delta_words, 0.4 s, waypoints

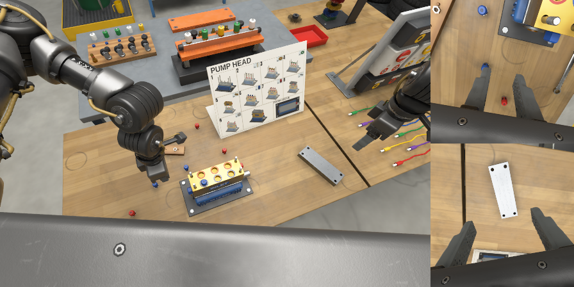R 435 497 304, 0 100 1, -76 1 -66, 76. L -161 585 231, 0 100 0, 34 0 -94, 32. Base. Head 3 60. Camera 750, 0 87 50, 100 0 0

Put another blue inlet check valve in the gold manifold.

R down 1 L left 64 down 104 away 12 tipaway 0 B500500500
